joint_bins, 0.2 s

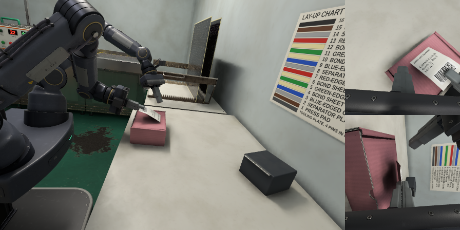R joints -39 58 23 113 -117 89 51, 455 88 113, 96 -9 -26, 26 -3 96, 0. L joints 37 28 45 101 -15 36 -43, 535 161 131, 38 -49 -78, -77 -64 2, 0. Torso joints 345. Base. Camera 446 -640 392, 18 91 -37, 98 -14 14

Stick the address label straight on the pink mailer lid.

128 133 126 128 125 129 133 0 113 129 121 132 123 120 141 0 128 128 128 128
